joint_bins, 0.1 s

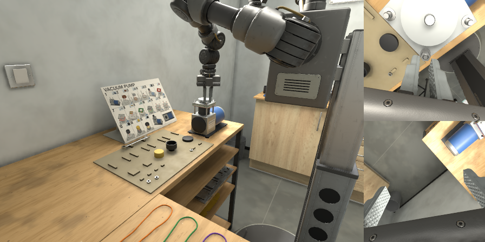R joints 169 37 -125 120 -83 60 -172, 337 -302 532, 0 0 -100, 53 85 1, 110. L joints 114 -3 -116 106 -57 16 -37, 436 -3 202, 0 0 -100, -83 -56 0, 15. Torso joints 822. Base. Camera -8 886 444, 53 -78 -34, -83 -56 0

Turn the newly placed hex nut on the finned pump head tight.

128 128 128 128 128 128 128 255 126 128 131 128 124 127 173 35 128 128 128 128
